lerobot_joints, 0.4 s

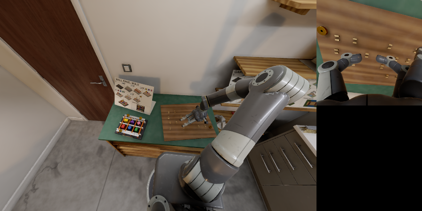R joints 41 46 28 117 -47 33 -101, 505 -119 954, -2 5 -100, -30 95 5, 36, tips 0 -31 157, 30 125 156, 0 28 160, -30 122 159. Torso joints 930. Base. Camera 15 164 1791, 60 6 -79, 9 -100 0
{"j1.pos": 40.7, "j2.pos": 45.6, "j3.pos": 28.1, "j4.pos": 116.7, "j5.pos": -46.7, "j6.pos": 33.2, "j7.pos": -100.6, "grip.pos": 24, "thumb_x.pos": 0.0, "thumb_y.pos": -31.2, "thumb_z.pos": 157.4, "index_x.pos": 30.3, "index_y.pos": 125.1, "index_z.pos": 156.4, "middle_x.pos": 0.0, "middle_y.pos": 27.9, "middle_z.pos": 159.8, "ring_x.pos": -30.3, "ring_y.pos": 122.1, "ring_z.pos": 159.3, "t1.pos": 929.7, "forward.pos": 0.0, "left.pos": 0.0, "turn_left.pos": 0.0}

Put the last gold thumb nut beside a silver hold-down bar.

{"j1.pos": 50.7, "j2.pos": 48.6, "j3.pos": 28.4, "j4.pos": 110.2, "j5.pos": -46.5, "j6.pos": 37.9, "j7.pos": -113.4, "grip.pos": 24, "thumb_x.pos": 0.0, "thumb_y.pos": -31.2, "thumb_z.pos": 157.9, "index_x.pos": 30.3, "index_y.pos": 125.4, "index_z.pos": 156.1, "middle_x.pos": 0.0, "middle_y.pos": 28.7, "middle_z.pos": 159.9, "ring_x.pos": -30.3, "ring_y.pos": 125.4, "ring_z.pos": 156.1, "t1.pos": 929.7, "forward.pos": 0.0, "left.pos": 0.0, "turn_left.pos": 0.0}
